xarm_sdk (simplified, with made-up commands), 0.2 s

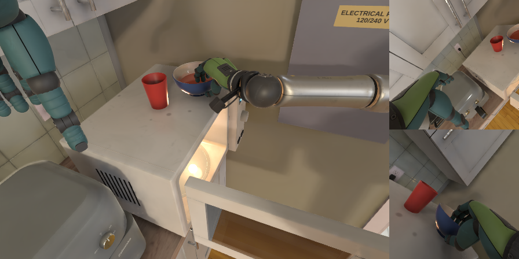R 739 185 292, 68 10 -72, 71 14 69, 31, tips 15 17 124, 22 66 125, 5 61 124, -13 64 122, -28 67 110. L 433 493 502, 0 0 -100, -91 -42 0, 96, tips 15 12 123, 21 -106 124, 4 -106 125, -13 -107 122, -28 -104 102. Camera 200 422 630, 71 -26 -65, -41 -91 -8
right.set_servo_cartesian([738.8, 184.7, 292.3, 136.3, 1.6, 99.8])
right.set_gripper_position(278)
right.move_thumb(15.3, 17.0, 124.4)
right.move_index(22.0, 66.2, 124.7)
right.move_middle(4.8, 60.6, 123.7)
right.move_ring(-13.1, 64.1, 121.8)
right.move_little(-28.1, 67.2, 110.0)
left.set_servo_cartesian([432.7, 493.3, 501.8, -180.0, 0.0, -65.1])
left.set_gripper_position(850)
left.move_thumb(15.0, 11.9, 123.1)
left.move_index(21.1, -105.6, 124.2)
left.move_middle(4.0, -106.2, 125.3)
left.move_ring(-12.6, -106.9, 121.5)
left.move_little(-28.2, -104.4, 102.2)

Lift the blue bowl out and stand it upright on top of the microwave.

right.set_servo_cartesian([739.0, 184.4, 292.4, 136.3, 1.6, 99.7])
right.set_gripper_position(416)
right.move_thumb(15.3, 13.4, 124.4)
right.move_index(20.7, 77.7, 124.7)
right.move_middle(3.8, 73.6, 125.1)
right.move_ring(-12.8, 76.8, 122.1)
right.move_little(-26.9, 76.9, 109.5)
left.set_servo_cartesian([432.8, 493.2, 501.8, -180.0, 0.0, -65.1])
